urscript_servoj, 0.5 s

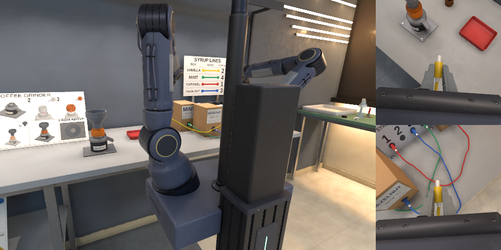R joints -65 -21 -63 113 -69 60 58, 414 -430 1101, 46 -34 -82, -59 -81 0, 14. L joints -88 19 -56 114 -40 58 87, 408 124 1102, 46 34 -82, 58 -81 0, 14. Torso joints 523. Base. Camera -521 407 1293, 85 -45 -26, -46 -89 3
servoj([-1.1333, -0.3734, -1.0973, 1.9689, -1.2000, 1.0437, 1.0069]) # right
rq_move(222) # right
servoj([-1.5402, 0.3378, -0.9795, 1.9883, -0.6931, 1.0155, 1.5148]) # left
rq_move(222) # left
set_torso([0.523])
set_base([0.000, 0.000, 0.0000])

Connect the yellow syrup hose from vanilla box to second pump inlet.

servoj([-1.1211, -0.3923, -1.0889, 1.9564, -1.1982, 1.0504, 0.9661]) # right
rq_move(255) # right
servoj([-1.5369, 0.3560, -0.9626, 1.9706, -0.6780, 1.0181, 1.5054]) # left
rq_move(252) # left
set_base([0.000, 0.000, -0.0002])
